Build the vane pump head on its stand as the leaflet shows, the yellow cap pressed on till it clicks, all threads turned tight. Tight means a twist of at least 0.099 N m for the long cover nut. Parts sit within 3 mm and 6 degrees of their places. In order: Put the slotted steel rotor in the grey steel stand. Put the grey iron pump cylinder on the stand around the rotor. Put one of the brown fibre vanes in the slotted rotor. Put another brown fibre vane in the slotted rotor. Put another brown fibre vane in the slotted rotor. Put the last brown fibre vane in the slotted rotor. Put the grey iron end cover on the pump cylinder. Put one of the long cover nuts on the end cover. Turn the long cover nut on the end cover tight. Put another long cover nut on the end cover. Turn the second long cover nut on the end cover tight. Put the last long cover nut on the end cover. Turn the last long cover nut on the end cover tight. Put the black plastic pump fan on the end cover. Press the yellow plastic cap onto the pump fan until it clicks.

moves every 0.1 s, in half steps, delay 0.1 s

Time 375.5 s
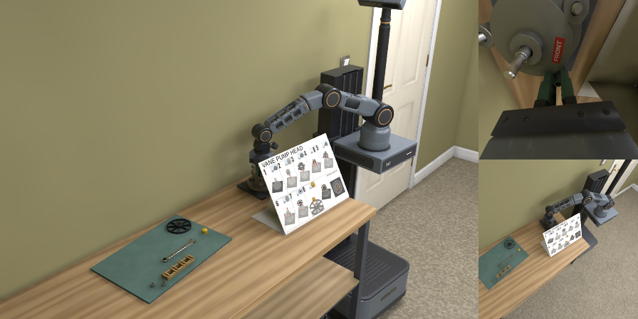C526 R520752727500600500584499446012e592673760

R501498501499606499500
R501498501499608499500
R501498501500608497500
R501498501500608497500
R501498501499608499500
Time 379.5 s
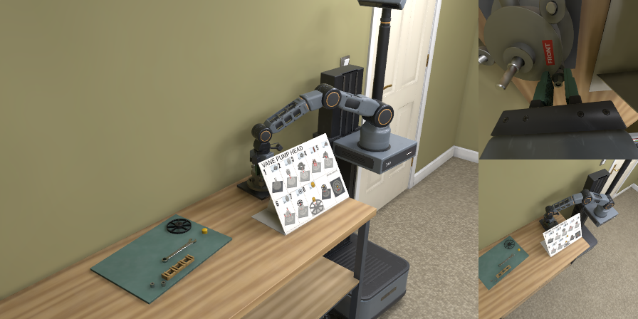C526 R520752727501600499581499441021e592673760

R501500499500394500500
R500500500500394500500
R500500500500392500500
R500500500500392500500
R500500500499392501500
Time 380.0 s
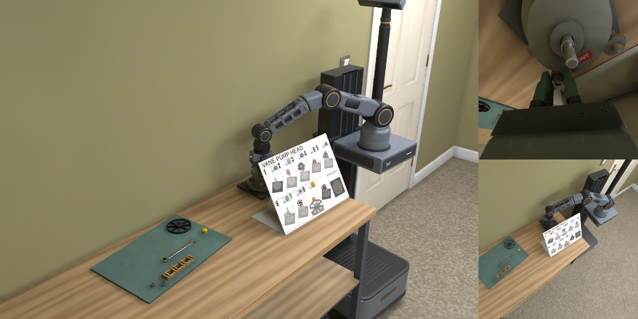C526 R520752727501600500593499537021e592673760

R500500500500392503500
R500498500501400501500
R500498500500438500500
R500500500500478500500
hold
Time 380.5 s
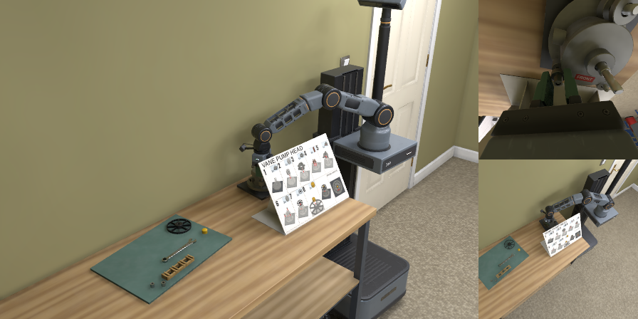C526 R520752727501600500540500592021e592673760

R501500499500500500479
hold
hold
hold
hold
